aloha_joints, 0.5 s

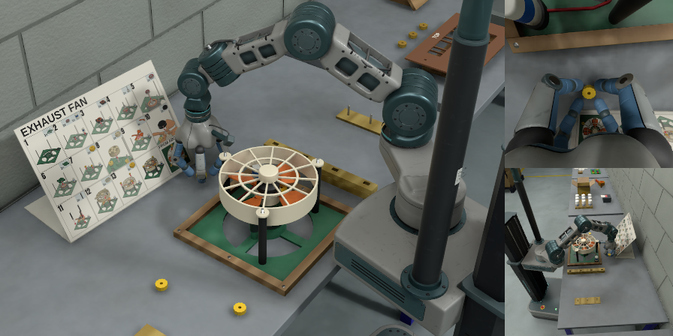R joints 32 -67 49 78 0 53 -16, 583 188 827, 0 0 -100, 62 79 0, 35, tips 0 -27 157, 27 0 157, 0 27 158, -27 0 157. Torso joints 577. Base. Camera -609 1089 2024, 58 -52 -63, -67 -74 0
[0.552, -1.177, 0.855, 1.370, 0.000, 0.920, -0.281, 0.22, 0.000, -0.027, 0.157, 0.027, 0.000, 0.157, 0.000, 0.027, 0.158, -0.027, 0.000, 0.157, 0.577, 0.000, 0.000, 0.000]

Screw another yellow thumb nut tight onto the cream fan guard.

[0.549, -1.175, 0.873, 1.371, 0.001, 0.899, -0.281, 0.19, 0.000, -0.021, 0.157, 0.021, 0.000, 0.157, 0.000, 0.021, 0.158, -0.021, 0.000, 0.157, 0.578, 0.000, 0.000, 0.000]
